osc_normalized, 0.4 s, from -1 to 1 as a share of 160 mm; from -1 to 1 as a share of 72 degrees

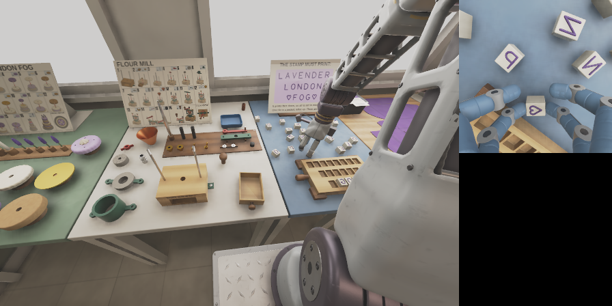R 735 -190 25, 0 0 -100, 71 -70 0, 33, tips 18 -25 131, 18 24 131, -18 20 148, -18 -20 147. Base. Camera 322 182 489, 67 -7 -73, -10 -99 0

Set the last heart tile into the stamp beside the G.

[-0.027, -0.009, 0.205, 0.000, 0.001, -0.055, 0.47, 0.000, 0.000, 0.000, 0.000, 0.000, 0.000, 0.000, -0.007, -0.006, 0.000, 0.000, 0.000, 0.000, 0.000, 0.000]
